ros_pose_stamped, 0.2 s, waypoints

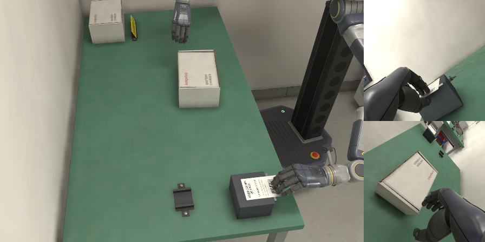R 587 -125 170, 10 -17 -98, 27 95 -14, 55, tips 15 12 124, 21 82 126, 4 82 126, -12 82 122, -27 84 109. L 517 628 79, 75 -14 -64, -63 11 -77, 7, tips 14 -37 125, 21 -57 126, 4 -60 125, -13 -55 122, -28 -54 109. Base. Camera 975 1133 1019, -20 -66 -72, -95 30 -1
right_pose: {position: {x: 0.5873, y: -0.1248, z: 0.1705}, orientation: {x: 0.130, y: 0.987, z: -0.079, w: 0.061}}
right_gripper: {position: 0.0550}
right_thumb: {thumb_x: 0.0150, thumb_y: 0.0120, thumb_z: 0.1243}
right_index: {index_x: 0.0213, index_y: 0.0816, index_z: 0.1256}
right_middle: {middle_x: 0.0043, middle_y: 0.0822, middle_z: 0.1255}
right_ring: {ring_x: -0.0124, ring_y: 0.0823, ring_z: 0.1217}
right_little: {little_x: -0.0274, little_y: 0.0842, little_z: 0.1089}
left_pose: {position: {x: 0.5168, y: 0.6278, z: 0.0788}, orientation: {x: -0.583, y: 0.694, z: -0.325, w: 0.271}}
left_gripper: {position: 0.0068}
left_thumb: {thumb_x: 0.0143, thumb_y: -0.0367, thumb_z: 0.1249}
left_index: {index_x: 0.0212, index_y: -0.0570, index_z: 0.1258}
left_middle: {middle_x: 0.0038, middle_y: -0.0600, middle_z: 0.1255}
left_ring: {ring_x: -0.0131, ring_y: -0.0548, ring_z: 0.1224}
left_little: {little_x: -0.0276, little_y: -0.0539, little_z: 0.1091}
base: {forward: 0.0000, left: 0.0000, turn_left: 0.000}

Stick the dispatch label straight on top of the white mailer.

right_pose: {position: {x: 0.5876, y: -0.1241, z: 0.1703}, orientation: {x: 0.129, y: 0.987, z: -0.078, w: 0.061}}
right_gripper: {position: 0.0552}
right_thumb: {thumb_x: 0.0152, thumb_y: 0.0116, thumb_z: 0.1243}
right_index: {index_x: 0.0214, index_y: 0.0811, index_z: 0.1257}
right_middle: {middle_x: 0.0043, middle_y: 0.0820, middle_z: 0.1255}
right_ring: {ring_x: -0.0124, ring_y: 0.0821, ring_z: 0.1217}
left_pose: {position: {x: 0.5180, y: 0.6277, z: 0.0805}, orientation: {x: -0.581, y: 0.693, z: -0.327, w: 0.273}}
left_gripper: {position: 0.0023}
left_thumb: {thumb_x: 0.0146, thumb_y: -0.0412, thumb_z: 0.1245}
left_index: {index_x: 0.0212, index_y: -0.0565, index_z: 0.1253}
left_middle: {middle_x: 0.0038, middle_y: -0.0589, middle_z: 0.1253}
left_ring: {ring_x: -0.0125, ring_y: -0.0540, ring_z: 0.1216}
left_little: {little_x: -0.0276, little_y: -0.0534, little_z: 0.1090}
base: {forward: 0.0001, left: 0.0001, turn_left: 0.000}
